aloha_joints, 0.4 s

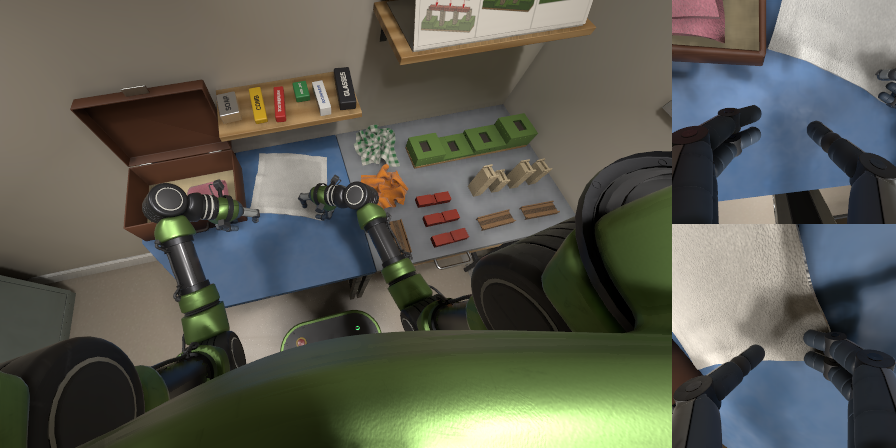R joints -9 -5 99 53 -54 117, 516 -39 28, 23 33 -92, -52 -75 -40, 37, tips 0 -27 145, 12 27 146, -12 27 147. L joints 8 0 113 53 -106 95, 476 163 116, 15 -17 -97, -6 -98 16, 44, tips 0 31 146, 12 -30 147, -12 -30 146. Torso joints 656. Base. Camera 91 -14 839, 40 -10 -91, -24 -97 0
[0.135, 0.005, 1.969, 0.924, -1.854, 1.657, 0.35, 0.000, 0.031, 0.146, 0.012, -0.030, 0.147, -0.012, -0.030, 0.146, -0.159, -0.084, 1.719, 0.926, -0.935, 2.041, 0.29, 0.000, -0.027, 0.145, 0.012, 0.027, 0.146, -0.012, 0.027, 0.147, 0.656, 0.000, 0.000, 0.000]

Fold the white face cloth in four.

[0.135, 0.006, 1.969, 0.924, -1.854, 1.658, 0.34, 0.000, 0.030, 0.146, 0.012, -0.029, 0.146, -0.012, -0.029, 0.146, -0.173, -0.136, 1.821, 0.780, -1.124, 2.103, 0.40, 0.000, -0.031, 0.145, 0.012, 0.039, 0.148, -0.012, 0.037, 0.148, 0.656, 0.000, 0.000, 0.000]
